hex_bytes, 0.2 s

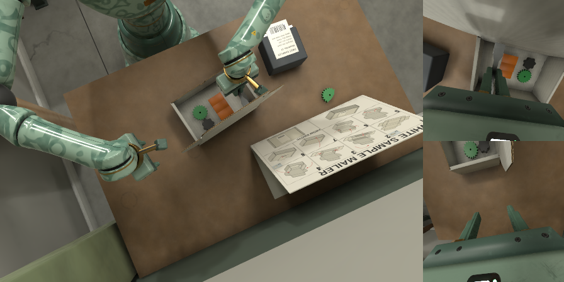R -168 870 43, 15 98 10, 57 0 -82, 59. L 85 941 242, 9 99 -14, -84 0 -55, 9. Base. Camera 1051, 1 100 9, 100 -1 0

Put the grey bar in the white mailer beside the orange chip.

80080080080080080076B786823A14800800800FFF800800800
